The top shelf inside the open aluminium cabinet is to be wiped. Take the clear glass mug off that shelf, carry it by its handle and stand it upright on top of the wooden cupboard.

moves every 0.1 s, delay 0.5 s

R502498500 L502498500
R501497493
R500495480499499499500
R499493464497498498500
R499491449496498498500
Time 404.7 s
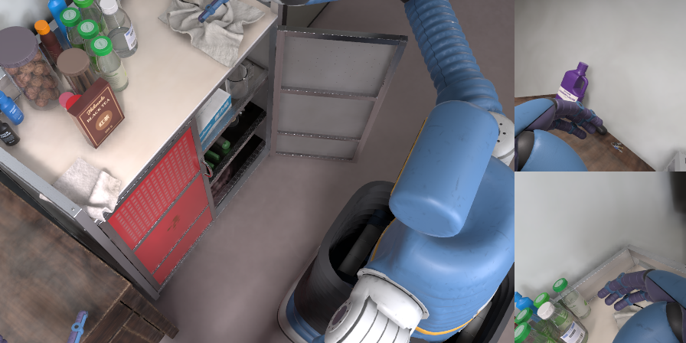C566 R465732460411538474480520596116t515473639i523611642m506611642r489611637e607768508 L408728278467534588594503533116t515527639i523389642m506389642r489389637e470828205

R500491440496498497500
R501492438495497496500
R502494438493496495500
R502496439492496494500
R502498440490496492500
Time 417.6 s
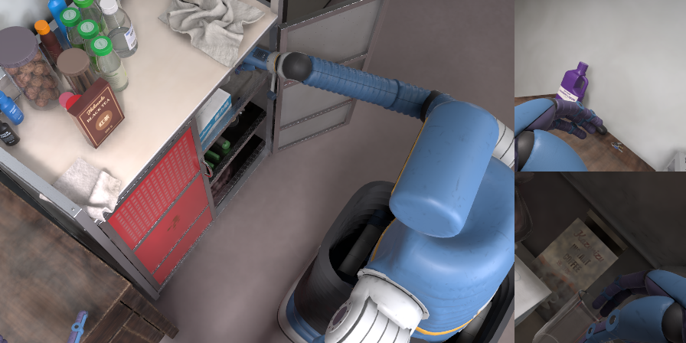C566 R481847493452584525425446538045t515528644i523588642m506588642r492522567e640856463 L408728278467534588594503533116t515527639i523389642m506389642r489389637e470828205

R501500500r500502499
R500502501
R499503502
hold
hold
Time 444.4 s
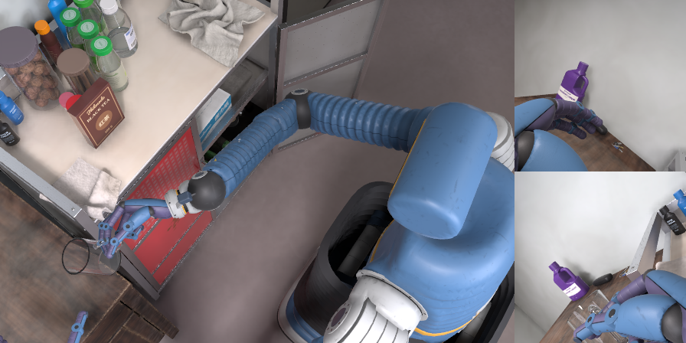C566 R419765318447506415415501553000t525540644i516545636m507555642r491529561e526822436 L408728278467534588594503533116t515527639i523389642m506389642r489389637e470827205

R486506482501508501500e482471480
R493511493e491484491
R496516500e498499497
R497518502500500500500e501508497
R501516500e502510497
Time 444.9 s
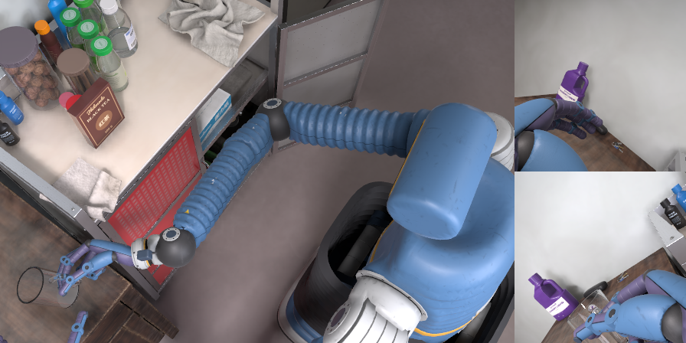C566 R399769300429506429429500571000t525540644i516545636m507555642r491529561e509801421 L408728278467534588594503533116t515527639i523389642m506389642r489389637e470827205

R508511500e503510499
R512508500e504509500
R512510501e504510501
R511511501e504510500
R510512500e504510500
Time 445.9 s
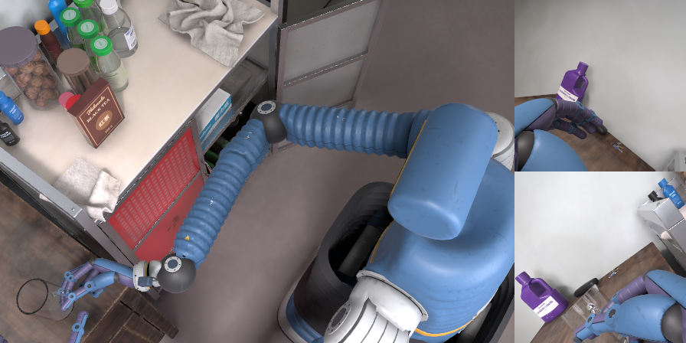C566 R400783298426506433433499574000t524540644i516545637m508556643r491529561e510804421 L408728278468534588594503533116t515527639i523389642m506389642r489389637e470827205

Rt495515498m501504501e501504497
hold
hold
R500501501t497506500m502508502
Rt504491501i498510505m501508501
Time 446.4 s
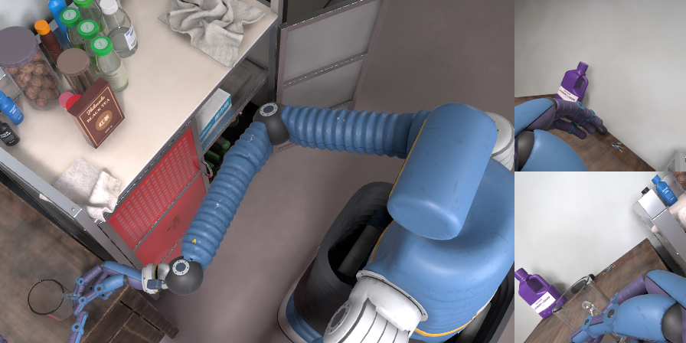C566 R403788298426506433433499574000t527532644i517540634m505546641r491529561e512807422 L408728278467534588594503533116t515527639i523389642m506389642r489389637e470827205

Rt511480500i497513506m500509501
Rt511479499i500513506m499509501
Rt512479498i501514506m499502500
Rt507480497i502508504m500495499
R502498501t503481497i503501502m501493500
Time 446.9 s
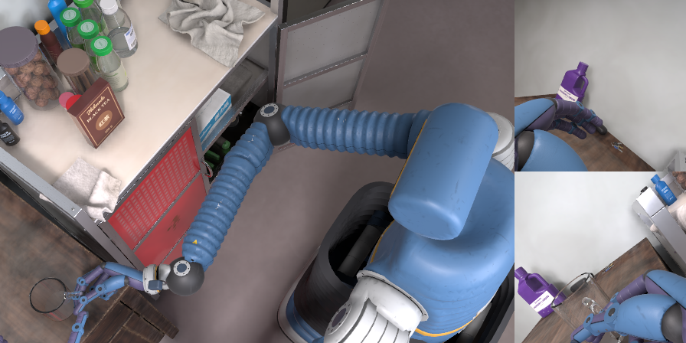C566 R403788297426506433433499574000t526534644i517541635m506549641r491529561e512807422 L408728278467534588594503533116t515527639i523389642m506389642r489389637e470827205

Ri503496500
Rt499494499
Ri503498499
hold
Ri503499500
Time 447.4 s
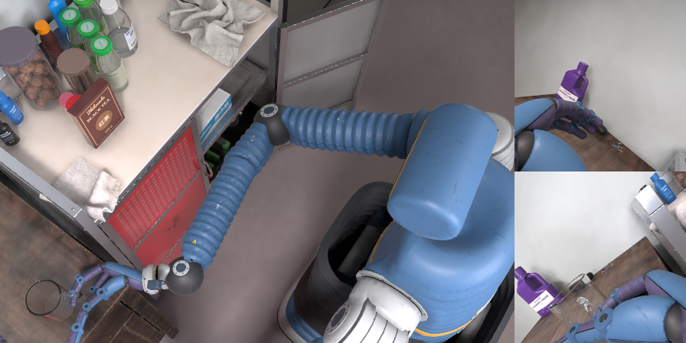C566 R402789298426506433433500574038t542504642i517557643m505557642r491529561e512808422 L408728278467534588594503533116t515527639i523389642m506389642r489389637e470827205

hold
hold
hold
hold
R501497500
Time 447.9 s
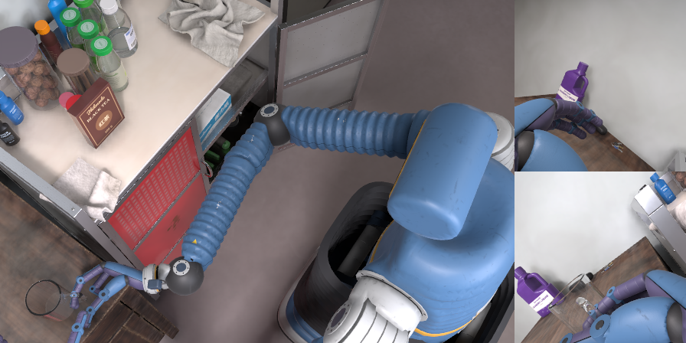C566 R402789298426506433433500574043t541495641i522553642m506553642r491529561e512808422 L408728278467534588594503533116t515527639i523389642m506389642r489389637e470827205

hold
hold
R502498500
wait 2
R501498504
R501498509
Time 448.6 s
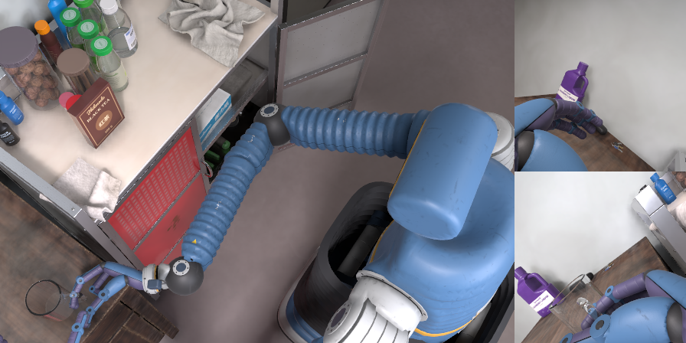C566 R402789298426506433433500574043t541495641i523552643m506553642r491529561e512808422 L408728278467534588594503533116t515527639i523389642m506389642r489389637e470827205

R501498514e503499509
R502497517e504498512
R503497519e505498514
R505497520e507500514
R509497518e508501514
R514496517e508502515
R522492519e510501519
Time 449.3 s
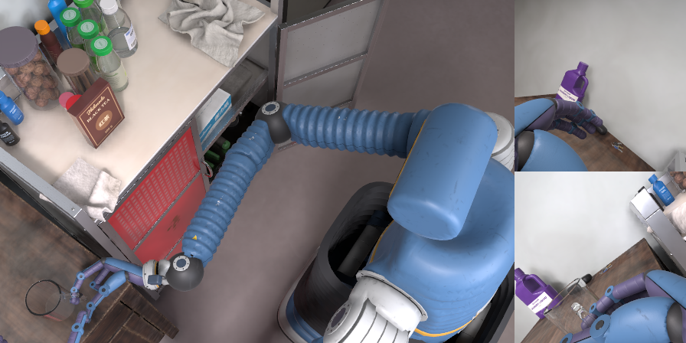C566 R402789302426506433433500574043t541495641i523552643m506553642r491529561e514807426 L408728278467534588594503533116t515527639i523389642m506389642r489389637e470827205

R529487521e516511519
R529482517e517520511
R525483511e515525502
R518485507e510521498
R512488505e507515496
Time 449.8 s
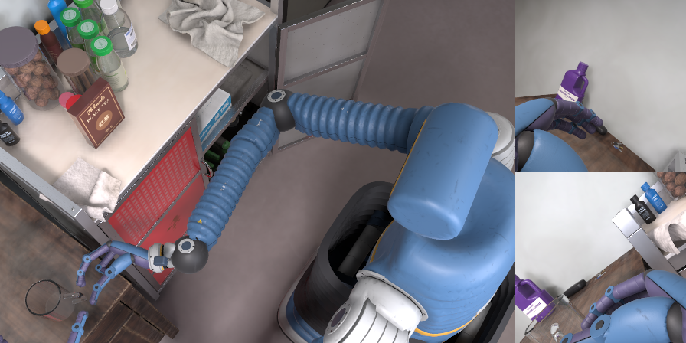C566 R407788311426506433433500574043t541495641i523552643m506553642r491529561e518807436 L408728278467534588594503533116t515527639i523389642m506389642r489389637e470827205

R507493502
hold
R502498500
hold
hold
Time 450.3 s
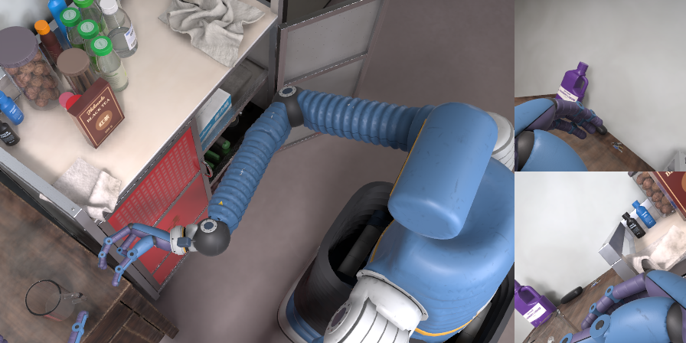C566 R418781318426506433433500574043t541495641i523552643m506553642r491529561e525817440 L408728278467534588594503533116t515527639i523389642m506389642r489389637e470827205

R509501507498497498500t478513504i500522500m500520500r499505547
R518505514496494494500t478510503i500523500r498543574e514502520
R529509524494491491500t482504502i499520500m500523500r497556568e525500535
R538511529493488490500t491495498i500516499m500517499r499546531e534499545
R544512534492487490500t495490498i500515500m500516500r501521505e545504547
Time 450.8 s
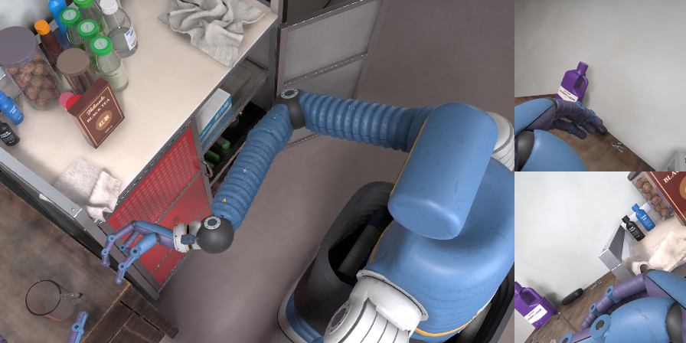C566 R419780319426506433433500574043t541495641i523552643m506553642r491529561e526817440 L408728278468534588594503533116t515527639i523389642m506389642r489389637e470827205

R544514535491487492500t496489498i500515500m500514500r501516501e555525536
R542516538491488496500i500509500m500509500r500515500e566543524
R538520540490489499500e570540523
R535520543490492503500e571526527
R534522543491494506500e571519525
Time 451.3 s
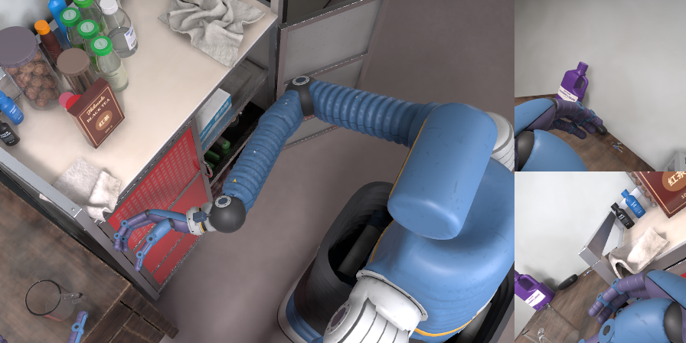C566 R433785329437508423424515563065t517500643i523580642m506581642r489577637e541819458 L408728278467534588594503533116t515527639i523389642m506389642r489389637e470827205

R534524543493497508500e573521518
R534524542495500509500e573524508
R535524541497503510500e574530497
R535524540499507510500e575534487
R533524539501510509500
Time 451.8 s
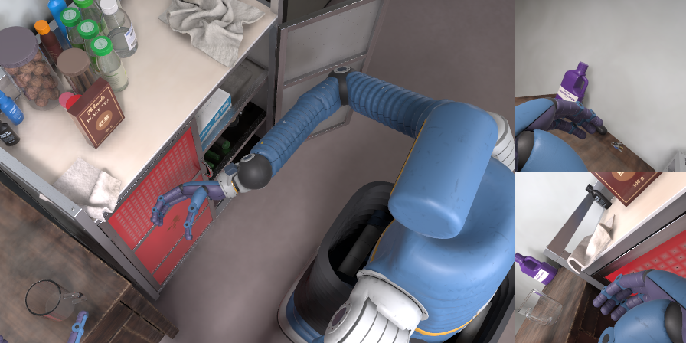C566 R453794349452496412415527545087t515491641i523592642m506592642r489593637e577835472 L408728278467534588594503533116t515527639i523389642m506389642r489389637e470827205

R532521538503513508500
R531521538504515507500
R530520537505516506500e565530459
R531520538506517505500e563525457
R532520539507518504500e562522452
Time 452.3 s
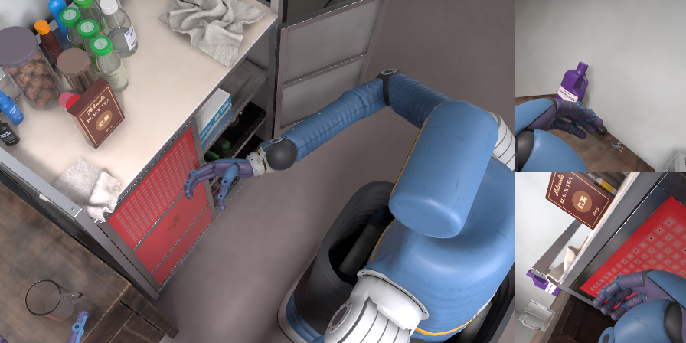C566 R470807371450484415414515548087t515491641i523592642m506592642r489593637e616849472 L408728278468534588594503533116t515527639i523389642m506389642r489389637e470828205

R534521539508518503500e561519447
R534520538509519502500e557515445
R535520537509519500500e553512445
R534520536509519499500e548509445
R534522535509518497500e543506445
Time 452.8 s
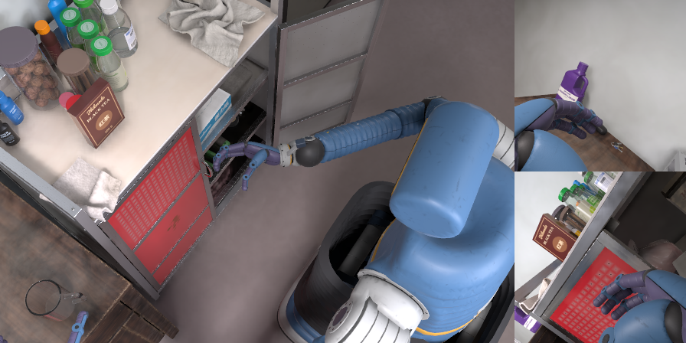C566 R485818392430486430429501570087t515491641i523592642m506592642r489593637e651862453 L408728278468534588594503533116t515527639i523389642m506389642r489389637e470828205

R533521534508518496500e538504445
R532521533508519496500e533503447
R532520532508519495500e527502448
R531519531508519494500e523502449
R531518529507519494500e518502450
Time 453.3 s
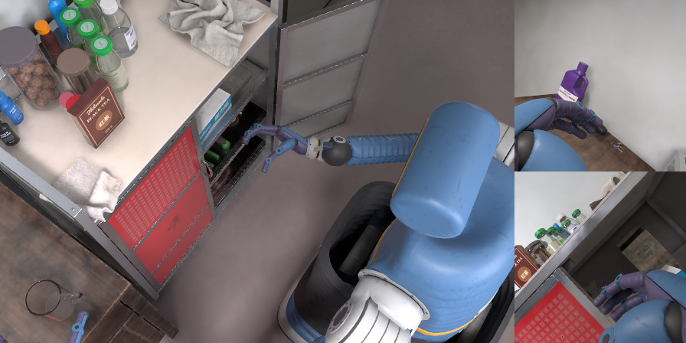C566 R502829413412496453454486588087t515491641i523592642m506593642r489593637e679865428 L408728278468534588594503533116t515527639i523389642m506389642r489389637e470828205

R530518529506519494500
R530517528506519493500
R530516527506519492500e508500459
R530515527505519492500e505499463
R530515527504519492500e502501466
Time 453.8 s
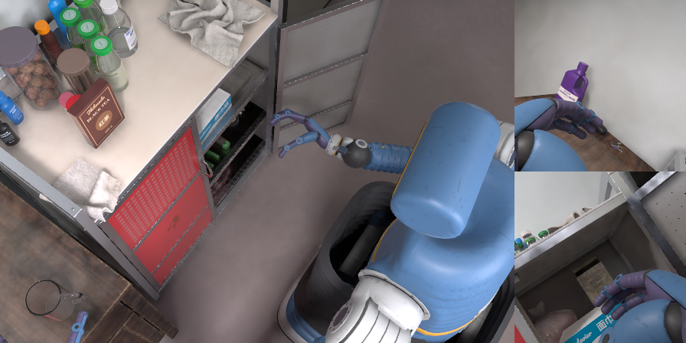C566 R517841431402510483481475595087t515491641i523592642m506593642r489593637e694865404 L408728278467534588594503533116t515527639i523389642m506389642r489389637e470828205

R530515526503519492500e499502468
R529516525502519491500e497503472
R529515524502519490500e494503475
R530515524501519490500e493504478
R530516523499519490500e491505480
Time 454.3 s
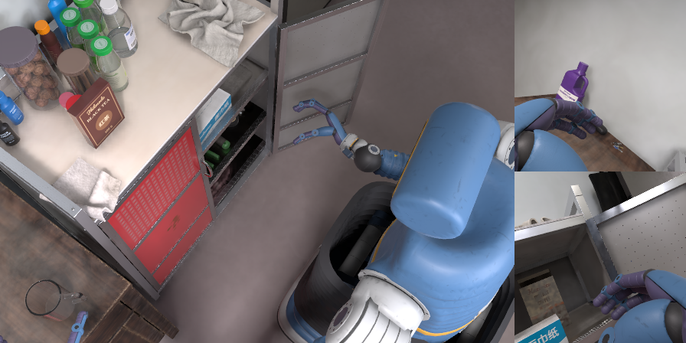C566 R533850446404523516507466594087t515491641i523592642m506593642r489593637e699864385 L408728278467534588594503533116t515527639i523389642m506389642r489389637e470828205

R530517523497518490500e489506482
R530517523495518490500e487507484
R531518524494518489500e486508488
R532518525493518490500e485509491
R533518526491517491500e485509495
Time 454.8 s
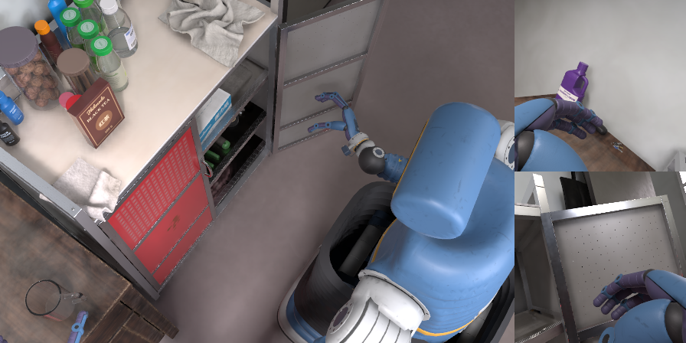C566 R549859461419537546530459586087t515491641i523592642m506593642r489593637e698865374 L408728278467534588594503533116t515527639i523389642m506389642r489389637e470828205

R534518527489516492500e485509498
R535518528488516492500e485509503
R536519529487515493500e486509507
R537520531485514495500e489508512
R538521532484512496500e492506516
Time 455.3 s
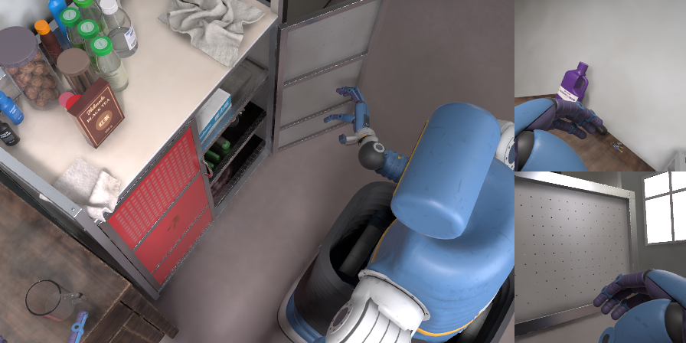C566 R566870474444555562547460578087t515491641i523592642m506593642r489593637e693868369 L408728278467534588594503533116t515527639i523389642m506389642r489389637e470828205

R540522533483510497500e497503520
R541524533483508497500e502500523
R540524534483505499500e508495525
R539525536484502500500e513491527
R536525540486497502500e518487530
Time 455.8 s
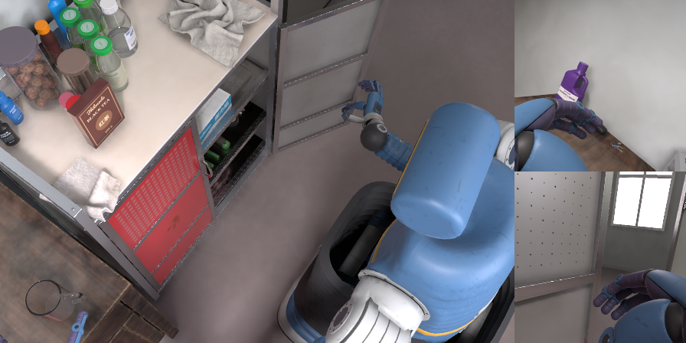C566 R585881490467574558562471573087t515491641i523592642m506593642r489593637e688871374 L408728278467534588594503533116t515527639i523389642m506389642r489389637e470828205

R531526544488493504500e523484533
R521525544493488506500e524481533
R510524542497484507500e523480531
R502521538501482507500e520480529
R497518533504482507500e518481527
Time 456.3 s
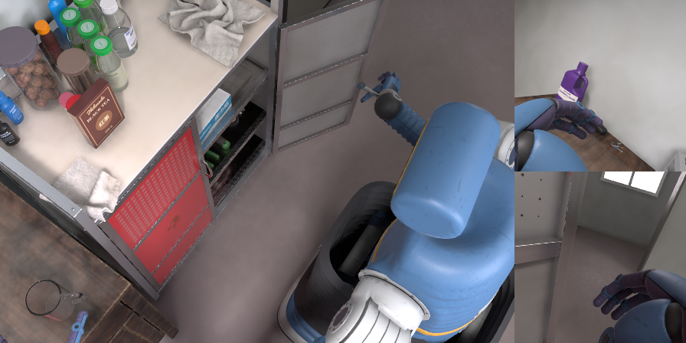C566 R605895507473589536568491573087t515491641i523592642m506593642r489593637e693868387 L408728278467534588594503533116t515527639i523389642m506389642r489389637e470828205

R497515526505484507500
R497512520505486506500
R497508515505489505500
R498505510504492504500
R500503505503495502500
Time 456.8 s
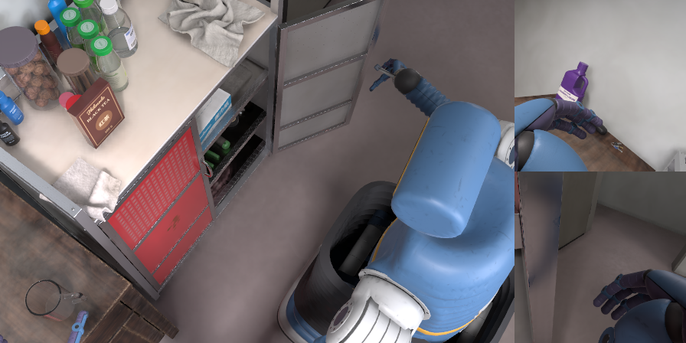C566 R611908528456588519547504588087t515491641i523592642m506593642r489593637e704857404 L408728278467534588594503533116t515527639i523389642m506389642r489389637e470828205

R500500502
hold
hold
hold
hold
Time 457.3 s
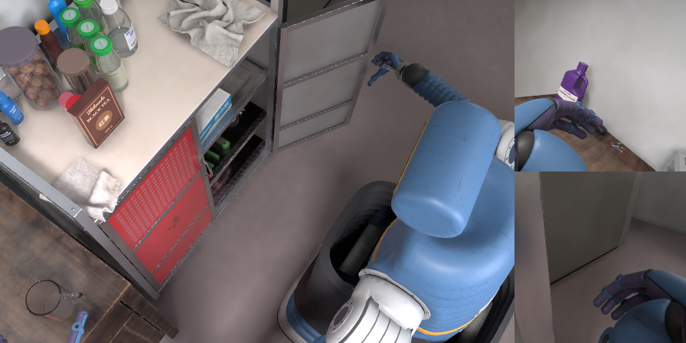C566 R609913537446582515528501596087t515491641i523592642m506593642r489593637e709851412 L408728278467534588594503533116t515527639i523389642m506389642r489389637e470828205

hold
R499500499
hold
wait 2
R495501498498499502500
R488505496496498504500
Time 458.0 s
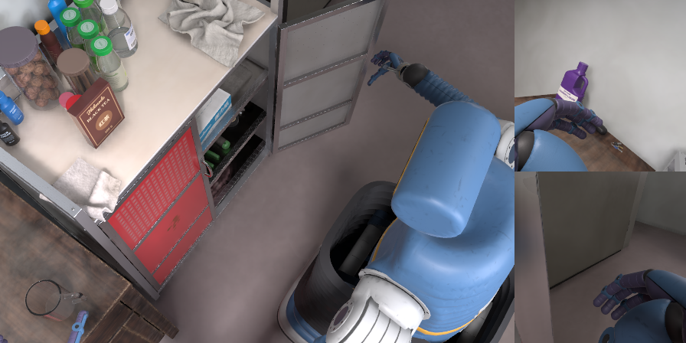C566 R609914537445582516527500596087t515491641i523592642m506593642r489593637e709851412 L408728278467534588594503533116t515527639i523389642m506389642r489389637e470828205

R480508493494498505500
R475508490494497506500e495499512
R472507487496496506500e494502508
R475505484498497505500e493507498
R488503476499502503500e493514477
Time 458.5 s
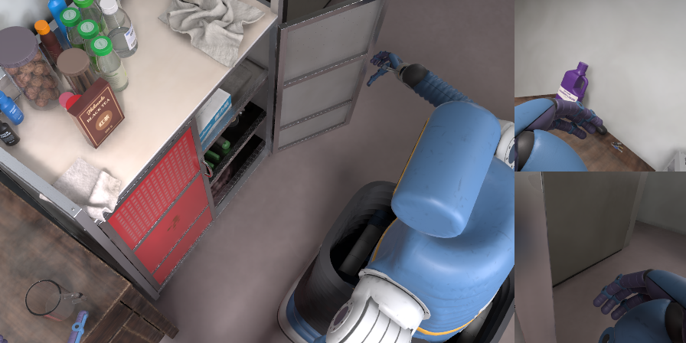C566 R607915536444582514526502596087t515491641i523592642m506593642r489593637e708851413 L408728278467534588594503533116t515527639i523389642m506389642r489389637e470828205

R501499470500506501500
R507499465500507500500
R508499465500507500500
R507499465500508500500
R506499465500508500500
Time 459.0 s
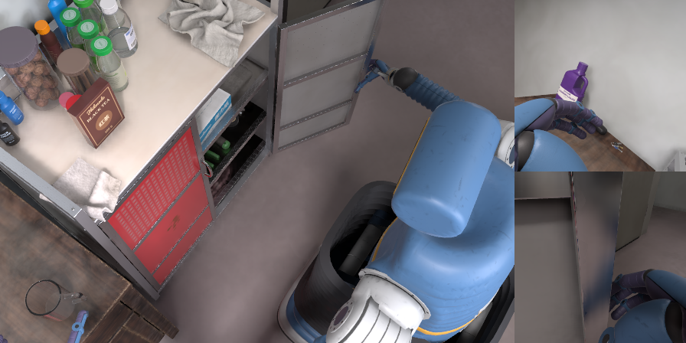C566 R594919529436577505521511597087t515491641i523592642m506593642r489593637e705854412 L408728278468534588594503533116t515527639i523389642m506389642r489389637e470828205

R504500464500508500500e486513449
R503500465500508501500e484511450
R501500465500508501500e481510450
R500500466500508500500e487505458
R499500469500507500500e497499470
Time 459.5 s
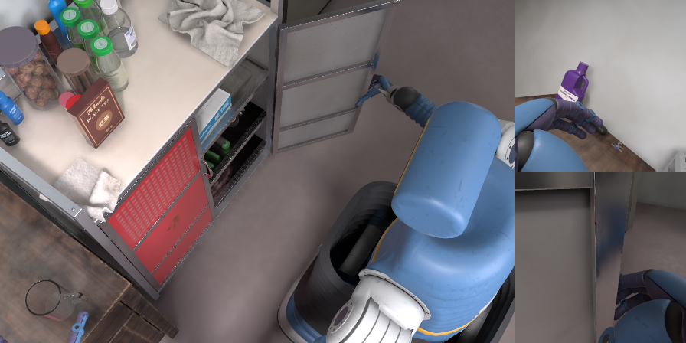C566 R597918511438577514534511593087t515491641i523592642m506593642r489593637e701862386 L408728278467534588594503533116t515527639i523389642m506389642r489389637e470828205

R498500473500506500500e503495480
R497499477500505500500e506493487
R498500481500504500500e508493493
R498500486500503500500e508494497
R499499490500502500500e506496499
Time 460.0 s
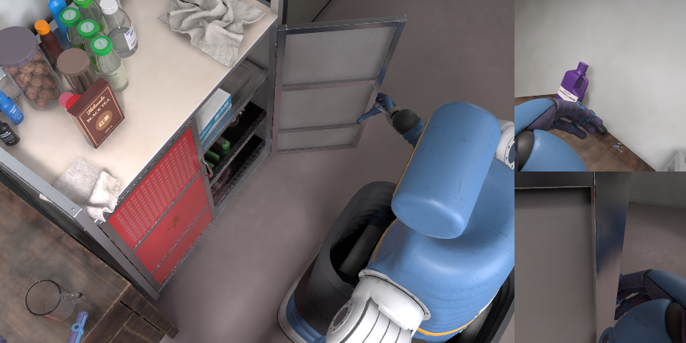C566 R598918493440577523547511587087t515491641i523592642m506593642r489593637e695866363 L408728278467534588594503533116t515527639i523389642m506389642r489389637e470828205

Re503497499
R501500498
R500499500
hold
hold
